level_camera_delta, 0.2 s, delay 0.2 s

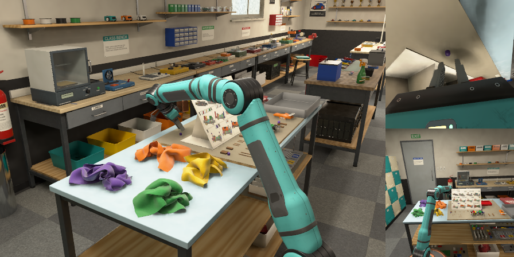R -62 564 1607, 49 83 26, -47 0 88, 25. Base. Camera 618, 0 33 94, 100 0 0

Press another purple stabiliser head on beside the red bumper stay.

R500523500500500500500 B500500500
